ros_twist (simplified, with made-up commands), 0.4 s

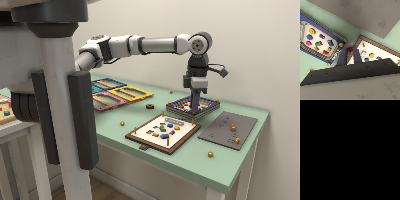R 579 -343 63, 9 2 -100, -96 -28 -9, 17. Base. Camera -205 -377 371, 91 23 -35, 25 -97 1

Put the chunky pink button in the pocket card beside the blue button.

twist: {linear: {x: -0.118, y: 0.185, z: -0.019}, angular: {x: 0.04, y: -0.10, z: 0.26}}
gripper: {position: 0.009}
cmd_vel: {linear: {x: 0.000, y: 0.000}, angular: {z: 0.000}}
